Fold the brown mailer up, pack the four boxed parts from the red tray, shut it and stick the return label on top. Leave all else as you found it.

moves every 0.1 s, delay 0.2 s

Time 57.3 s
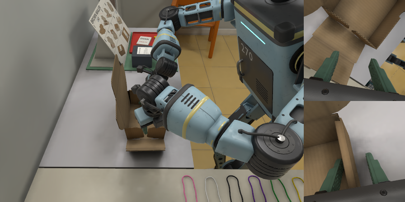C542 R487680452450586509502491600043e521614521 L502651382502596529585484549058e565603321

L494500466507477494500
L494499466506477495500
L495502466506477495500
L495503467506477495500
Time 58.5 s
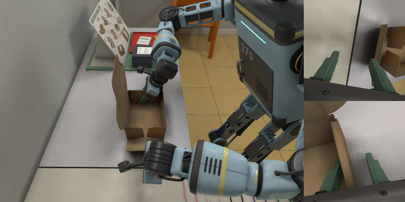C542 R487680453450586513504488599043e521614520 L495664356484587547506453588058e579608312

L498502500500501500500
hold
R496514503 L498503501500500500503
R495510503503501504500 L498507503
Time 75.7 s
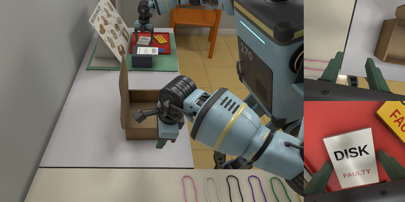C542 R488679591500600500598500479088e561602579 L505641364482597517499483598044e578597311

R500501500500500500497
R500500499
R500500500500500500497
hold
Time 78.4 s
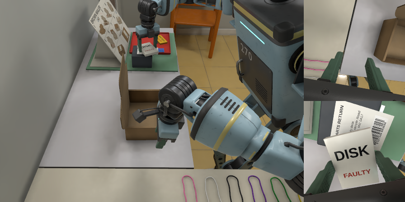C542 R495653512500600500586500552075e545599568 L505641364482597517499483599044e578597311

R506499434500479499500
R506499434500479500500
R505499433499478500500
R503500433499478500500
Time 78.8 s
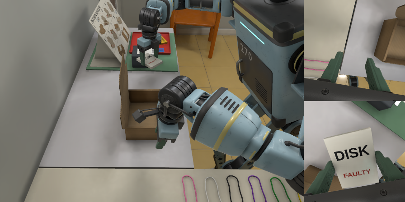C542 R498652484500600501565499576075e530601550 L505641364482597517499483599044e578596311

R500500434500479500500
R496500434500479500500
R491501434499480501500
R488502435499481501500
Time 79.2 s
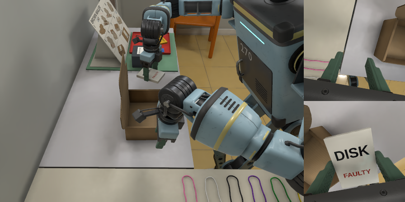C542 R499652454501600501538499593075e519603525 L505641364482597517499483599044e578596311

R487501435500482500500
R488507440500483500500
R490517447499485501500
R493519464499490501500 L500500500
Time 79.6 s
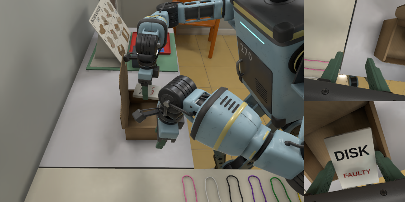C542 R494653426501600501510499599075e518602496 L505641364482597517499483599044e578596311

R496510485500495501500
hold
hold
hold
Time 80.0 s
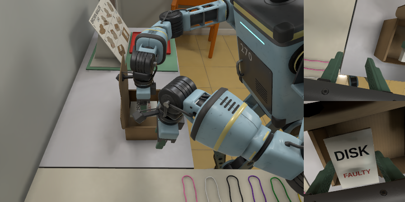C542 R492659414500600501497499600075e520603485 L505641364482597517499483599044e578596311

R499518500499501500500
R499535500
R500540501
R500534500
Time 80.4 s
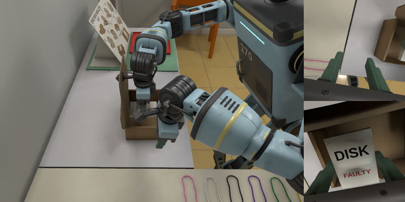C542 R492664414500600500498500600075e521607485 L505641364482597517499483598044e578596311

R501527500
R500521500
R500516500
R500513500
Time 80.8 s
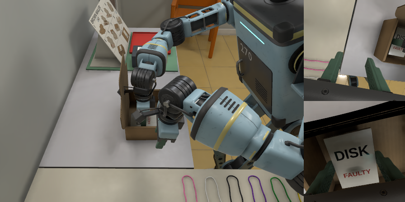C542 R492678414500600500498500600075e523613484 L505641364482597517499483599044e578596311

R500506500
hold
hold
R500501500500500500511
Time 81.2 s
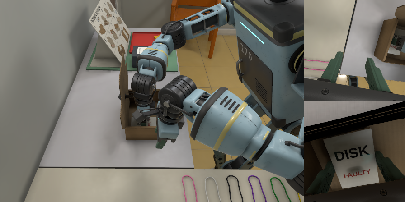C542 R492682414500600500498500600075e523614483 L505641364482597517499483599044e578596311

hold
R500501500
hold
R500486500
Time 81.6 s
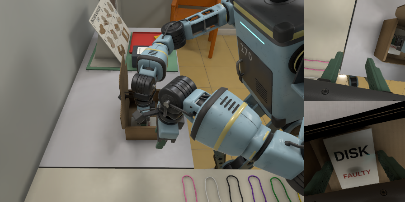C542 R492682414500600500498500600086e523615483 L505641364482597517499483599044e578596311

R500460500
R500440502
R501436505500501500500
R504448519501504499500
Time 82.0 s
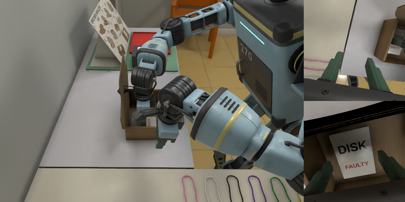C542 R492667414499600500498500600086e521607486 L505641364482597517499483598044e578596311

R507469540501508499500
R510487557500511499500
R512496563500512500500
R513499564500512500500
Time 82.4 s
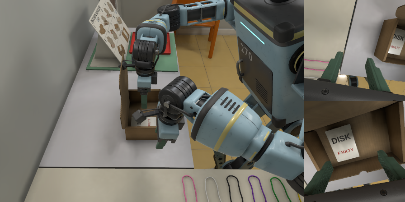C542 R494652429500600500508500600086e517601503 L505641364482597517499483598044e578596311

R513501564500512499500
R512502564500512499500
R510502564500513499500
R508502564500514499500
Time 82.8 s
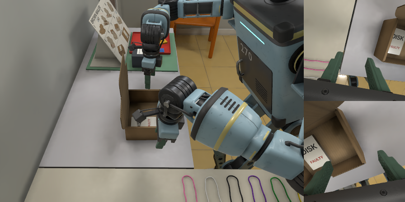C542 R500652456499600500526501597086e521602531 L505641364482597517499483598044e578596311

R508502565501514499500
R508501565501513499500
R507500565500513499500
R507501564500513500500
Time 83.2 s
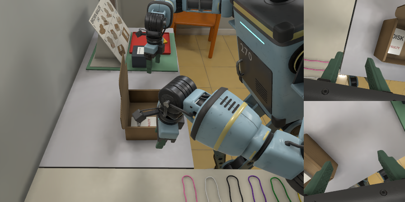C542 R503652484500600500545500589086e533601555 L505641364482597517499483598044e578596311

R507502564501513500500
R506502563501512500500
R506502563500511500500
R507502564500510500500
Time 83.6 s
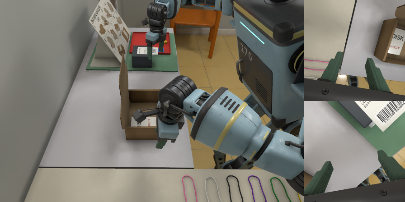C542 R506652512500600500561500579086e552599574 L505641364482597517499483598044e578596311

R507503565500510499500
R506503564501510500500
R507503564501510500500
R507503563500510500500
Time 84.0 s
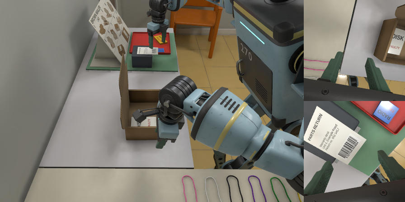C542 R508654540500600500572500569086e571594585 L505641364482597517499483598044e578596311

R507503564500510500500
R507503564501509500500
R507503564501509500500
R506503563501510500500e515498503
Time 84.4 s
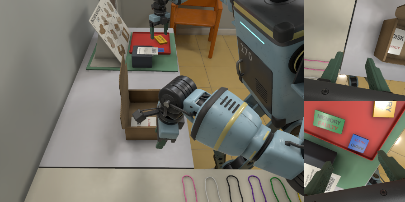C542 R511655567500600500582500558086e585589588 L505641364482597517499483598044e578596311

R507504563500510500500e510501502
R505518552500510500500
R504539532501510500500
R502543515501508499500
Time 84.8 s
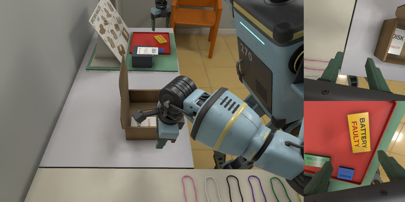C542 R514658593500600499589501545086e589589589 L505640364482597517499483598044e578595311

R500522504
R500505500
hold
hold
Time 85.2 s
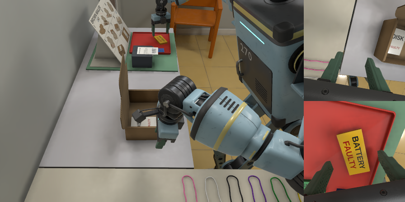C542 R514670597501600500592499538086e587590589 L505641364482597517499483599044e578596311

hold
R500508499500500500480
R501516498500499500500
R501519498
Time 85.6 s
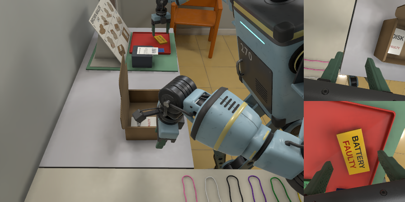C542 R514671597500600500592500538082e586590589 L505641364482597517499483599044e578596311

R500518499
R500515500
R500510500
R500505500
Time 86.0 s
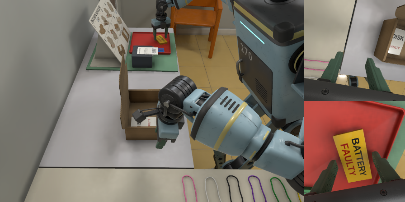C542 R514678597501600500592499539066e584592588 L505641364482597517499483599044e578596311

hold
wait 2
R500500500500500500497
hold
hold
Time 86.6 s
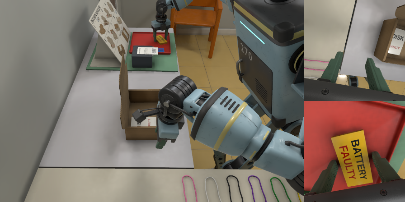C542 R514680597500600500592500539066e584592588 L505641364482597517499483599044e578596311

R500500500500500500497
hold
R500500500500500500497
hold
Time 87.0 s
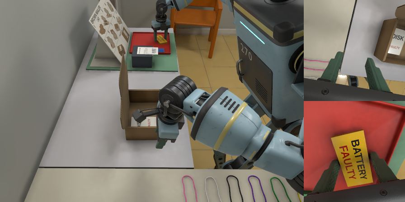C542 R514680597500600500592500539060e584592588 L505641364482597517499483599044e578596311

R500500500500500500497
hold
R500500500500500500497
hold
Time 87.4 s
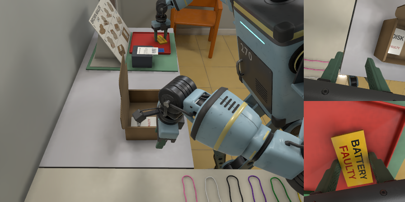C542 R514680597500600500592500539054e584592588 L505641364482597517499483599044e578596311

R500500500500500500497
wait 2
R500485500
R499458500
R498444490500499501500
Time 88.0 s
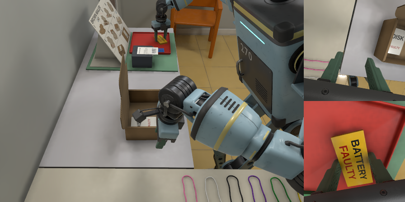C542 R514679597501600500592499539051e584591588 L505641364482597517499483599044e578596311

R497447472500496501500
R495463455500492500500
R493481442500490499500
R492494435500489499500
